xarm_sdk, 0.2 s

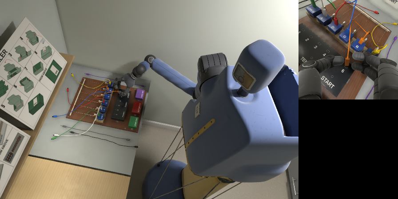R 517 -563 70, 58 14 -81, 39 -91 13, 20, tips 0 -22 159, 15 20 160, -15 20 160. Base. Camera 511 478 1557, -13 -54 -83, -99 5 12
arm.set_servo_cartesian([516.6, -563.1, 70.2, 171.0, -35.3, 28.5])
arm.set_gripper_position(109)
arm.move_thumb(0.0, -22.0, 158.6)
arm.move_index(15.2, 19.9, 160.2)
arm.move_middle(-15.2, 20.1, 160.1)
base.move(0.0, 0.0, 0.0)

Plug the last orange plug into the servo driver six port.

arm.set_servo_cartesian([516.6, -563.8, 68.7, 169.6, -36.5, 30.9])
arm.move_thumb(0.0, -22.0, 158.5)
arm.move_index(15.2, 19.9, 160.1)
arm.move_middle(-15.2, 20.2, 160.0)
base.move(0.0, 0.1, 0.0)
